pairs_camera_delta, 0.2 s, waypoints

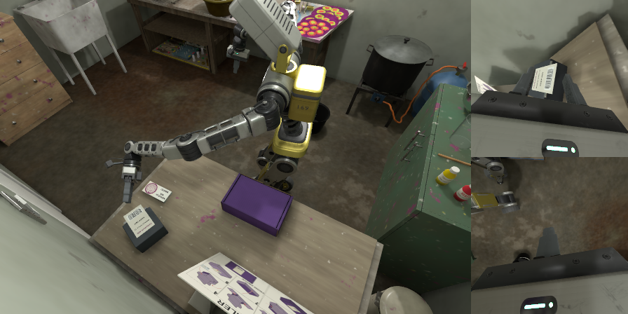R 1 -478 1343, -13 66 74, -95 -31 11, 0. L -423 167 950, -2 96 -27, -27 25 93, 56. Base. Camera 969, -5 -60 -80

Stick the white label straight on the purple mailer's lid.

R: position x=+0 y=+0 z=+0 grip=+1 | L: position x=+16 y=+23 z=-2 rotation rx=+0.0 ry=+0.1 rz=-0.1 | base forward=+0 left=+0 turn_left=+0.0
